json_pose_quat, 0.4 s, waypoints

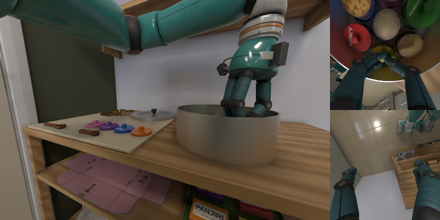R 247 -363 221, 0 1 -100, 0 100 1, 126, tips 0 -75 146, 12 74 147, -12 74 147. L 430 41 63, -4 3 -100, 77 -63 -5, 0, tips 0 7 144, 12 -4 144, -12 -13 146. Base. Head 34 9. Camera 168 52 121, 82 56 -15, 57 -83 0
{"right": {"position": [0.247, -0.363, 0.221], "rotation": [0.001, 0.001, 1.000, 0.003], "gripper": 0.126, "thumb": [0.000, -0.075, 0.146], "index": [0.012, 0.074, 0.147], "middle": [-0.012, 0.074, 0.147]}, "left": {"position": [0.430, 0.041, 0.063], "rotation": [0.025, -0.904, -0.428, 0.012], "gripper": 0.000, "thumb": [0.000, 0.007, 0.144], "index": [0.012, -0.004, 0.144], "middle": [-0.012, -0.013, 0.146]}, "base": [0.000, 0.000, 0.000], "head": [0.601, 0.150]}

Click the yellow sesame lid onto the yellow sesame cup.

{"right": {"position": [0.248, -0.363, 0.221], "rotation": [0.000, 0.001, 1.000, 0.000]}, "left": {"position": [0.430, 0.042, 0.044], "rotation": [0.028, -0.903, -0.428, 0.013], "thumb": [0.000, -0.006, 0.138], "index": [0.012, 0.003, 0.141], "middle": [-0.012, -0.001, 0.142]}}
